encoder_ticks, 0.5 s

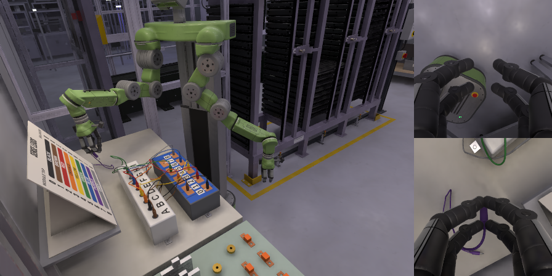R joints -1 11 82 13 61 -141 28, 571 -167 1009, -5 10 -99, 88 48 0, 0, tips 19 -4 147, 18 7 148, -18 10 148, -18 -7 147. L joints 105 -35 76 23 159 75 -98, 4 490 669, 0 1 -100, 89 47 0, 24, tips 18 20 146, 18 -20 147, -18 -20 147, -18 20 147. Torso joints 740. Base. Camera 1123 811 1586, -74 -47 -49, -51 86 -6
2041,2176,2982,2199,2737,446,2371,0,19,-4,147,18,7,148,-18,10,148,-18,-7,147,3241,1646,2918,2312,3857,2905,930,24,18,20,146,18,-20,147,-18,-20,147,-18,20,147,740,0,0,2048

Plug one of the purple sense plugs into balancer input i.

1850,1982,3012,2444,2529,497,2177,0,19,9,141,18,-12,138,-18,-8,139,-18,9,139,3241,1646,2918,2312,3857,2905,929,23,18,20,146,18,-20,147,-18,-20,147,-18,19,147,740,0,0,2048
